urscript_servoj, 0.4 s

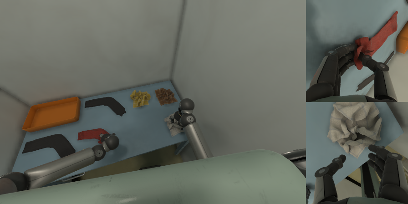R joints -6 5 -7 111 18 -105 115, 423 -234 905, 2 1 -100, -57 -82 -1, 57, tips 0 -38 145, 23 37 147, 0 37 147, -23 37 147. L joints 21 45 -80 102 18 -83 -73, 422 288 821, 40 45 -80, 54 59 60, 4, tips 0 10 143, 23 -9 145, 0 -12 146, -23 -8 145. Torso joints 909. Base. Head -9 54. Camera 125 -10 1625, 58 -9 -81, -15 -99 0
servoj([-0.0986, 0.0831, -0.1166, 1.9390, 0.3063, -1.8248, 2.0064]) # right
rq_move(140) # right
set_thumb([0.000, -0.038, 0.145]) # right
set_index([0.023, 0.037, 0.147]) # right
set_middle([0.000, 0.037, 0.147]) # right
set_ring([-0.023, 0.037, 0.147]) # right
servoj([0.3645, 0.7779, -1.3926, 1.7771, 0.3080, -1.4506, -1.2784]) # left
rq_move(247) # left
set_thumb([0.000, 0.010, 0.143]) # left
set_index([0.023, -0.009, 0.145]) # left
set_middle([0.000, -0.012, 0.146]) # left
set_ring([-0.023, -0.008, 0.145]) # left
set_torso([0.909])
set_base([0.000, 0.000, 0.0000])
set_head([-0.1518, 0.9481])

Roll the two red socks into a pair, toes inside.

servoj([-0.0994, 0.0832, -0.1163, 1.9402, 0.3064, -1.8249, 2.0062]) # right
rq_move(139) # right
set_middle([0.000, 0.036, 0.147]) # right
set_ring([-0.023, 0.036, 0.147]) # right
servoj([0.0842, 0.7280, -0.9280, 1.8370, 0.1405, -1.4185, -1.4432]) # left
rq_move(255) # left
set_thumb([0.000, 0.004, 0.141]) # left
set_index([0.023, -0.007, 0.145]) # left
set_middle([0.000, -0.008, 0.145]) # left
set_ring([-0.023, -0.006, 0.145]) # left
set_base([0.000, 0.000, -0.0003])
